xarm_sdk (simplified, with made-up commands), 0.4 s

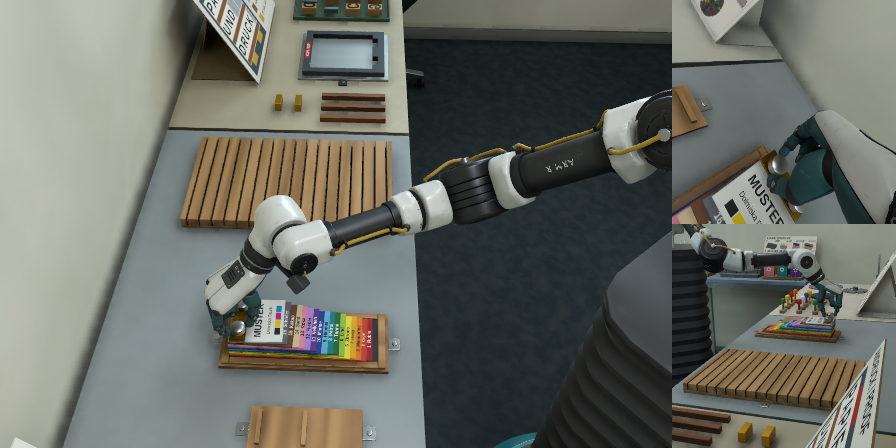R 489 -560 887, 0 0 -100, 98 -17 0, 16, tips 16 25 125, 15 67 126, 7 45 70, -10 41 62, -22 41 56. Base. Camera 747 58 1853, -41 -54 -74, -79 61 0
arm.set_servo_cartesian([489.1, -559.8, 886.5, -179.8, 0.0, 80.0])
arm.set_gripper_position(138)
arm.move_thumb(16.0, 25.4, 124.9)
arm.move_index(15.1, 66.8, 125.8)
arm.move_middle(6.9, 45.2, 69.8)
arm.move_ring(-10.1, 41.4, 61.8)
arm.move_little(-21.9, 40.6, 55.5)
base.move(0.0, 0.0, 0.0)

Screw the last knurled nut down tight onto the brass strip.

arm.set_servo_cartesian([489.2, -560.0, 886.5, -179.8, 0.0, 80.0])
arm.set_gripper_position(30)
arm.move_thumb(0.5, 34.4, 124.1)
arm.move_index(30.1, 58.1, 125.0)
arm.move_middle(6.9, 45.1, 69.9)
arm.move_ring(-10.2, 41.4, 62.0)
arm.move_little(-21.3, 40.7, 55.1)
base.move(-0.1, -0.1, 0.0)
